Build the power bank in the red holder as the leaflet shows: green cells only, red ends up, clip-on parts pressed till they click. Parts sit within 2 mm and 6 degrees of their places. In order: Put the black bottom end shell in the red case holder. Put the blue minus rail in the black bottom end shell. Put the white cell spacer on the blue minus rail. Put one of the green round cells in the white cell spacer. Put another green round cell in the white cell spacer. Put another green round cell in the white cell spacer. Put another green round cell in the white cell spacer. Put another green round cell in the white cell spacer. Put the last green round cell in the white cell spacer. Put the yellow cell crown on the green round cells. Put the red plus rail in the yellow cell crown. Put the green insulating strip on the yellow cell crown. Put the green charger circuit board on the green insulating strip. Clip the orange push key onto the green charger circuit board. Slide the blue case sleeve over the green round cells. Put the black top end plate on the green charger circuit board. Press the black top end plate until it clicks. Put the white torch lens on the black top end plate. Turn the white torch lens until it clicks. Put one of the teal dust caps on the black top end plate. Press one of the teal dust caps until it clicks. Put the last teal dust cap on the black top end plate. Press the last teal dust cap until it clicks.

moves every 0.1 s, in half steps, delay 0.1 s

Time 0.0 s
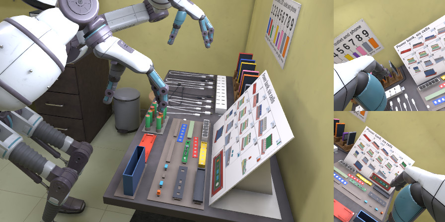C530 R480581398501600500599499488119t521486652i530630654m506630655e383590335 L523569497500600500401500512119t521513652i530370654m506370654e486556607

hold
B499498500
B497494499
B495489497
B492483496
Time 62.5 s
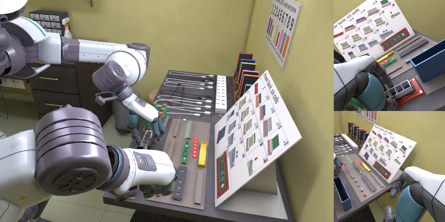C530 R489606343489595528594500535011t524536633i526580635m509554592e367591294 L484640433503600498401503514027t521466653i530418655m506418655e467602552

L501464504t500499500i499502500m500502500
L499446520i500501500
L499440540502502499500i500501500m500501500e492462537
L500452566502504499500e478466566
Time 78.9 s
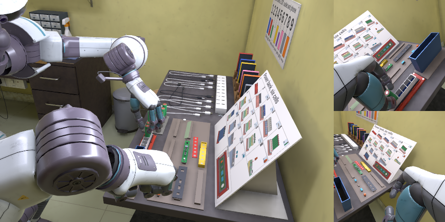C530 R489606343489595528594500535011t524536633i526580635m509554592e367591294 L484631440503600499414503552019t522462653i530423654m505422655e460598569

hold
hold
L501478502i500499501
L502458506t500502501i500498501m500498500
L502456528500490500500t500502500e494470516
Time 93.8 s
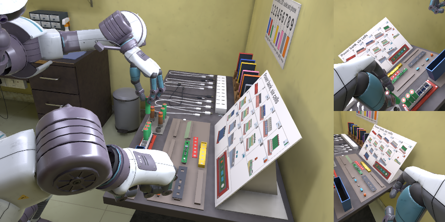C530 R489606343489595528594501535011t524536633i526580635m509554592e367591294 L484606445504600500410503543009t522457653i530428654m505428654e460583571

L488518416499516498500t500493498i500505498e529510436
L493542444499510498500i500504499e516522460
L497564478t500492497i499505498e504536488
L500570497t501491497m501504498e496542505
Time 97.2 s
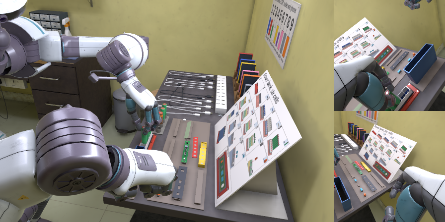C530 R489606343489595528594500535011t524536633i526580635m509554592e367590294 L482626430504600500414504552008t522456652i530428654m506428654e466594558

L500520503497502500500
L501526502497502500500
L501522502497500500500
L500514500
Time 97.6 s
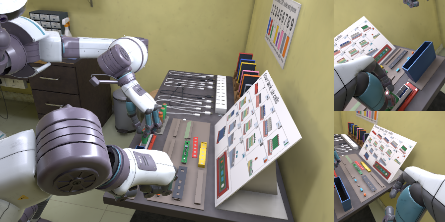C530 R489606343489595528594500535011t524536633i526580635m509554592e367590294 L483630431504600498415505552008t522456652i530428654m506428654e465597559

hold
hold
hold
Lt500493498i500505498
Lt500495499i500504499m500503499
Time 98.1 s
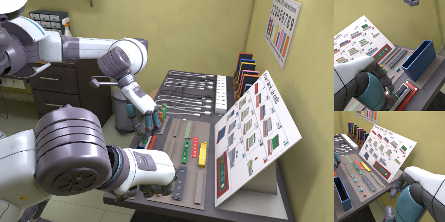C530 R489606343489595528594500535011t524536633i526580635m509554592e367590294 L483631431504600498415505552008t522456652i530428654m506428654e465598560

Lt500498500i500501500m500501500
Lt500500499i500499500m500499500
Lt500500499
Lt500501500i500499500m500499500
Lt500501500i500499500m500499500
Lt500503500i500496500m500497500
Lt500503500m500496500
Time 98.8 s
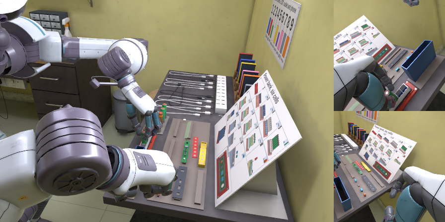C530 R489606343489595528594500535011t524536633i526580635m509554592e367590294 L483631430504600498415505552013t521459652i530426654m505426655e465598560

hold
Li500498500m500497500
Lt500501501
hold
hold
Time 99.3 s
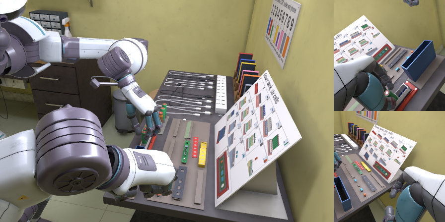C530 R489606343489595528594500535011t524536633i526580635m509554592e367590294 L483631430504600498415505552020t521462653i530422654m505421655e465598560

L500480500t500501500
L502460506t500502500i500498500m500499500e502472503
L511456534500498500500e491468528
L521466566501494502500e476478560
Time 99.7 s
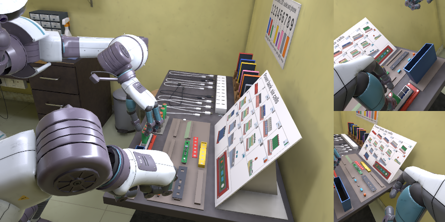C530 R489606343489595528594500535011t524536633i526580635m509554592e367590294 L483626431505600498415505552023t521463653i530421654m505420655e465595560

L530484589501492502500e462492582
L532500599500494500500e451500590
L534508601500494500500e445502592
L534508601501492502500e443502586
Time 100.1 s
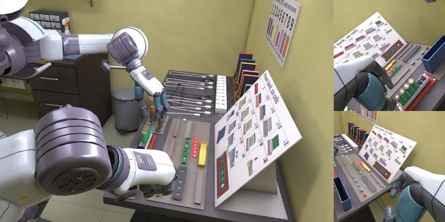C530 R489606343489595528594500535011t524536633i526580635m509554592e367591294 L489623450505600498412505548024t521464653i530420654m505420655e457593575

L534508601501492502500e439500581
L534508601501492502500e437496578
L533508596500492500500e437496573
L530506589500492500500
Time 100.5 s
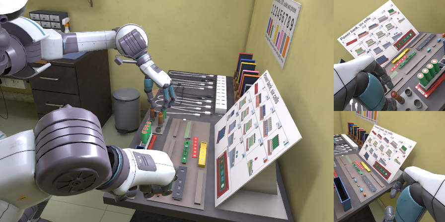C530 R489606343489595528594500535011t524536633i526580635m509554592e367591294 L496625472504600499410504543024t521464653i530420654m505420655e445593593

L524504569
L516504545501496502500
L508504521
hold
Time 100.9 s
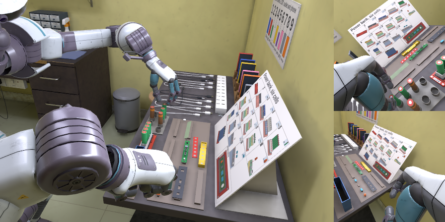C530 R489606343489595528594500535011t524536633i526580635m509554592e367591294 L500626485503600499408503539024t521464653i530420654m505420655e435592602

L500500500
hold
L500502500
L500514500
L500526500
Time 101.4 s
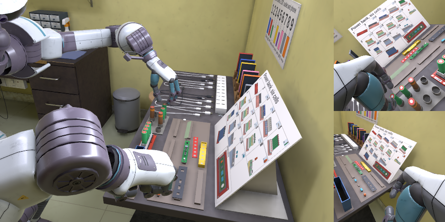C530 R489606343489595528594500535011t524536633i526580635m509554592e367591294 L500626485503600499408503539024t521464653i530420654m505420655e434592603

L500530500
L500526500
L500516500
hold
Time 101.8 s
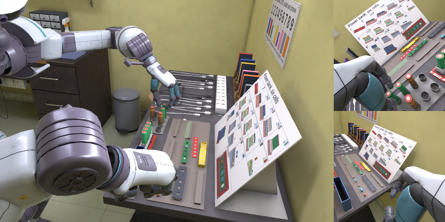C530 R489606343489595528594500535011t524536633i526580635m509554592e367591294 L500632485503600499408503539024t521464653i530420654m505420655e434595603

L499500498
Lt500498500m500502500
L500500500t500494500i500504500m500505500
Lm500505500
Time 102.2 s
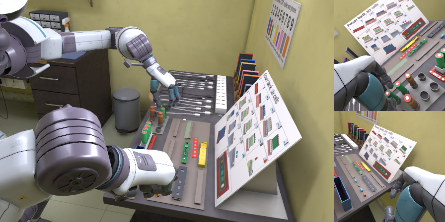C530 R489606343489595528594500535011t524536633i526580635m509554592e367591294 L500632485503600499408503539022t521463653i530420654m505421655e434595603

Lt500495500i500504500m500505500
Lt500495500i500504500m500505500
Li500504500m500506500
Lt500501500i500504500m500501500
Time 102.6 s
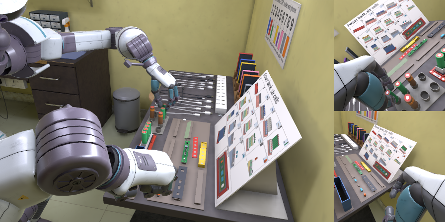C530 R489606343489595528594500535011t524536633i526580635m509554592e367591294 L500632485503600499408503539011t521457654i530425655m505427655e434595603

Lt501495498i499501499m501501498
Lt501490496i499503498m501502498
Lt501488496i499504498
Lm500504499
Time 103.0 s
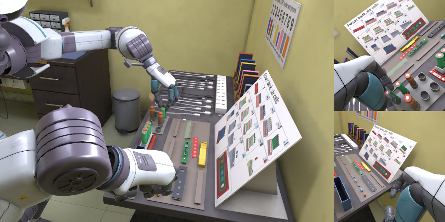C530 R489606343489595528594500535011t524536633i526580635m509554592e367591294 L500632485503600499408503539009t522456653i530425654m506428654e434595603

Lt500491498i500506499
Lt500493499i500505499m500503499
hold
Lt500493498
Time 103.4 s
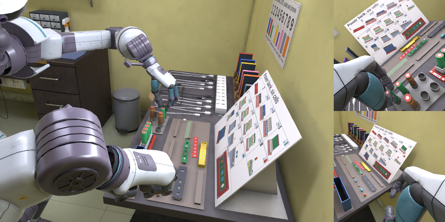C530 R489606343489595528594500535011t524536633i526580635m509554592e367591294 L500632485503600499408503539009t522456653i530426654m506428655e434595603

L500496500
L500480500
L500458500e504478499
L500436500
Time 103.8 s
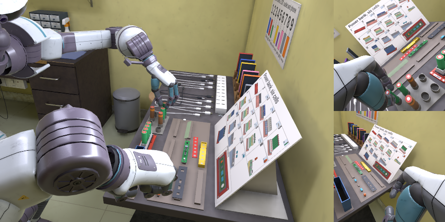C530 R489606343489595528594501535011t524536633i526580635m509554592e367591294 L500629485503600499408503539009t522456653i530426654m506428655e434595603

L498420497
L496418483
L492426467500502500500
L482450439502504499500e547476452
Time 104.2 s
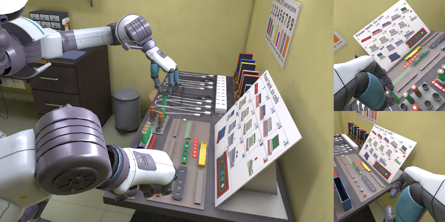C530 R489606343489595528594500535011t524536633i526580635m509554592e367591294 L499614483503600499408504539009t522456653i530426654m506428655e437589601

L472472415502506499500e559480434
L466486399502508499500e563488427
L467490396500508500500e563492419
L466492399500506500500t499493498e559490417
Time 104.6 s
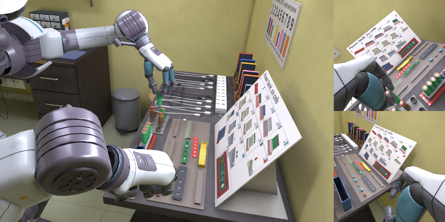C530 R489606343489595528594501535011t524536633i526580635m509554592e367591294 L494608465504600499410504544009t522456653i530426654m506428655e448585589

L466494399500506500500t499492497e558492411
L468492398500508500500t500490497i500506498m500504498e554490409
L468494398500508500500e549488405
L468494401500508500500e543486407
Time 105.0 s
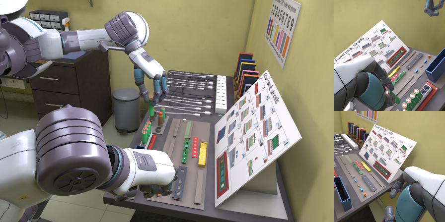C530 R489606343489595528594501535011t524536633i526580635m509554592e367591294 L487606443504600500412503548008t521455653i530426654m505428654e460583571

L468500408500508500500
L478524433
L486546459499502498500
L494564485t500490497
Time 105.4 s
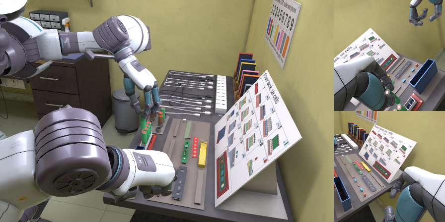C530 R489606342489595528594500535011t524536633i526580635m509554592e367591294 L482609426504600500414503552008t521455653i530426654m505428654e468582553

L498568501e496534508
L500560507
L501542504
L500524500
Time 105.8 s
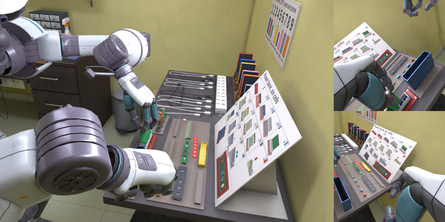C530 R489606343489595528594500535011t524536633i526580635m509554592e367591294 L481622426504600499415504552008t521455653i530426654m505428654e468589553

L500508500
hold
hold
L500502500498500501500
L501504502497500500500
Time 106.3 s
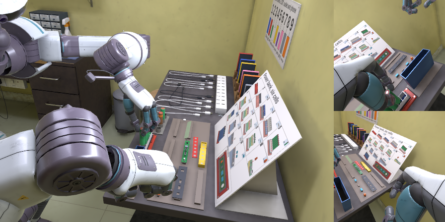C530 R489606343489595528594500535011t524536633i526580635m509554592e367591294 L481624426504600499415504552008t521455653i530426654m505428654e468591553

L501504502496500501500
L501504502496500501500
L501502502497500500500
hold
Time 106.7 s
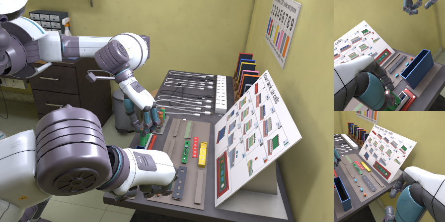C530 R489606343489595528594500535011t524536633i526580635m509554592e367591294 L481624426504600497415505552008t521455653i530426654m505428654e467593555

hold
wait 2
L500502500
L500506500
L500508500
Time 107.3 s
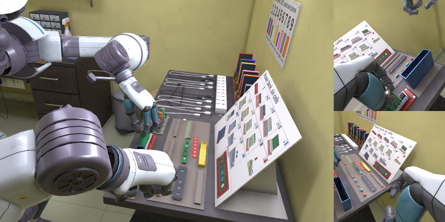C530 R489606343489595528594500535011t524536633i526580635m509554592e367591294 L481625426504600496415505552008t521455653i530426654m505428654e467593555

hold
L500502500
hold
hold
L500510500
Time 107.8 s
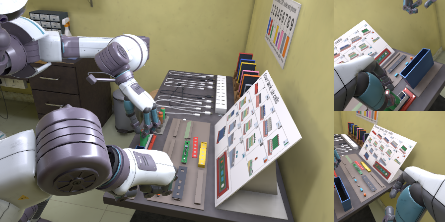C530 R489606343489595528594500535011t524536633i526580635m509554592e367591294 L481626426504600496415505552008t521455653i530426654m505428654e467594555

L500520500
L500524500
L500522500
hold
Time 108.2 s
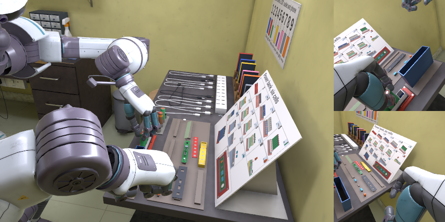C530 R489606343489595528594500535011t524536633i526580635m509554592e367591294 L481629426504600496415505552008t521455653i530426654m505428654e467596556

L500504500
hold
hold
Lt500493498i500505499m501503499
Lt500498500i500502500m500501500
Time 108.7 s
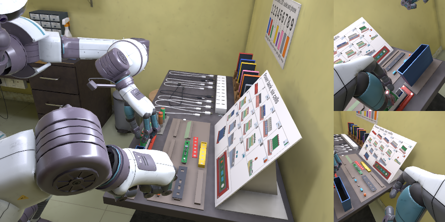C530 R489606343489595528594500535011t524536633i526580635m509554592e367591294 L481631426504600496415505552008t521455653i530426654m505428654e466597556

Lt500501500i500499500m500499500
hold
Li500499500m500499500
Lt500501500i500499500m500499500
Lt500503500i500497500m500497500
Lt500505500i500495500m500495500
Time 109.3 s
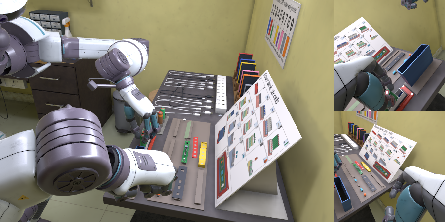C530 R489606343489595528594500535011t524536633i526580635m509554592e367591294 L481631426504600496415505552012t521457653i530425655m505426655e466597556

Li500496500
Li500499500
hold
Li499501500
hold
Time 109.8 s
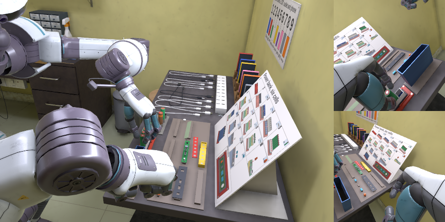C530 R489606343489595528594500535011t524536633i526580635m509554592e367591294 L481631426504600496415505552021t521462653i530421654m505421655e466597556

hold
L501478502e501482502
L503460508500498500500t500502500i500499500m501498500e501472502
L511464529500486500500e497474519
L517484552501476502500m500499500
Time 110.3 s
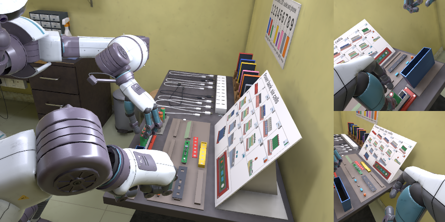C530 R489606343489595528594500535011t524536633i526580635m509554592e367590294 L482626427504600496414506550022t521463653i530421654m506420655e467594556

L525494571501468502500
L528496578501464502500
L529496580501464502500e479492544
L529496580503464500500e480488541
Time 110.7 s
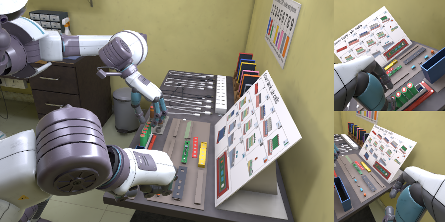C530 R489606343489595528594500535011t524536633i526580635m509554592e367591294 L487624442504600497404504529024t521464653i530420654m506420655e463593564

L529496580503464500500e480488541
L529498580503464500500e480494538
L530496579503464500500e481494535
L530496579503464500500e481494533
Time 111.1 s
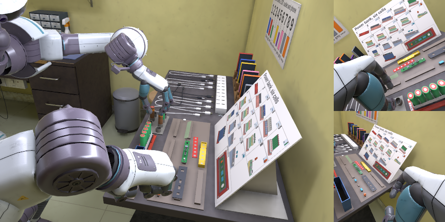C530 R489606343489595528594500535011t524536633i526580635m509554592e367591294 L493623459504600499400504503024t521464653i530420654m505420655e459591573

L526498572503464500500e484494526
L522500560503468500500
L516510540503480500500
L509520523
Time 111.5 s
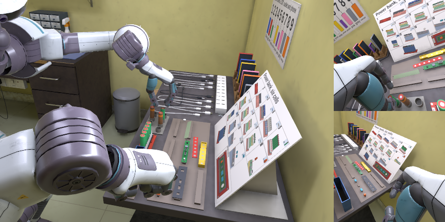C530 R489606343489595528594500535011t524536633i526580635m509554592e367590294 L498623473503600500402503479024t521464653i530420654m505420655e455590580

L504516509502498499500
L501506504
hold
hold
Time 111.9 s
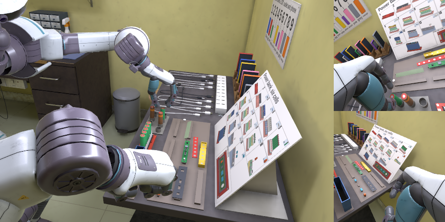C530 R489606343489595528594500535011t524536633i526580635m509554592e367590294 L499626476503600501403504478024t521464653i530420654m505420655e453591581

L500514500
L500526500
L500532500
L500526500
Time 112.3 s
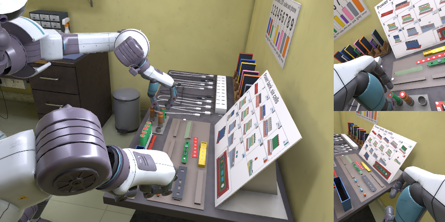C530 R489606343489595528594500535011t524536633i526580635m509554592e367590294 L499629476503600501403504478024t521464653i530420654m505420655e453593582

L498516501
hold
hold
Lt501498500i500501500m500502500
Lt501495500i500505500m500505500
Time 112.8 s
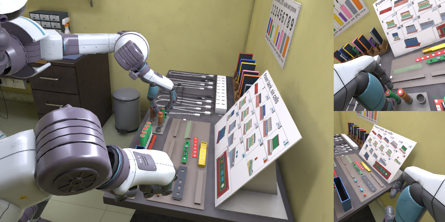C530 R489606343489595528594500535011t524536633i526580635m509554592e367590294 L498632476504600501403504478024t521464653i530420654m505420655e453595582

Lm500505500
Lt500496500i500505500m500506500
Lt500496500i500505500m500506500
Lt500496500i500505500m500506500
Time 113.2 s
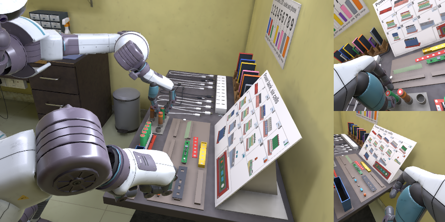C530 R489606343489595528594500535011t524536633i526580635m509554592e367590294 L498632476503600501403504478014t522459653i530425655m506425655e453595582

Lt500501500i501500500m500506500
Lt500496499i500503499m500501499
L500502500t501491497i500505498m501501498
Lt500490497
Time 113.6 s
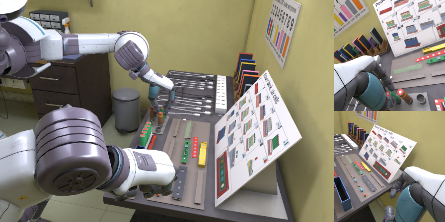C530 R489606343489595528594500535011t524536633i526580635m509554592e367590294 L498632476504600501403504478010t522459654i530427655m505430655e453595582

Lt500492498i500505498
Lm500503499
Lt501493498i499506498
hold
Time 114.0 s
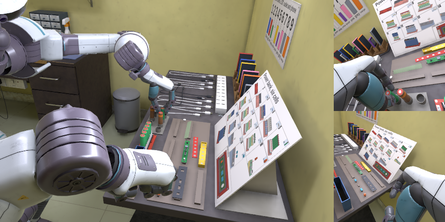C530 R489606343489595528594500535011t524536633i526580635m509554592e367590294 L498632476503600501403504478009t521457653i530427654m506429655e453595582

Lt501492498
L500496500
L500476500e503482498
L500452500t501491497e505470497
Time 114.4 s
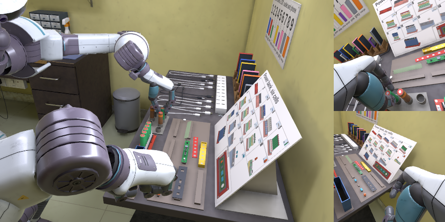C530 R489606343489595528594500535011t524536633i526580635m509554592e367590294 L498632476503600501403504478009t521457653i530427654m506429655e453595582

L500428500t501490497i500507498e507464493
L499414496m500503498e509454489
L495418482500504500500e511436485
L488432465500510500500e514436478
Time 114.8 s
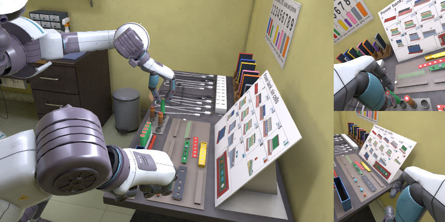C530 R489606343489595528594501535011t524536633i526580635m509554592e367591294 L498619475504600501403504478008t521457653i530427655m506429655e454587581

L480456443501522502500e520464466
L477476426501532502500t502490497i499508497e525486458
L474490413500538500500e526494453
L469492407499538498500e527492447
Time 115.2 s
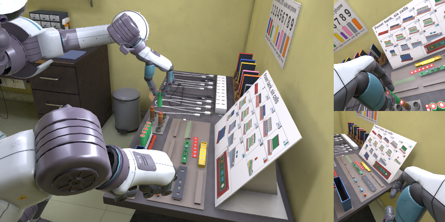C530 R489606343489595528594500535011t524536633i526580635m509554592e367591294 L495608464503600501400503492008t521457653i530428654m505429654e458578574

L466490402499538498500
L466492402500538500500
L469492402498538501500e525496438
L468492405498538501500
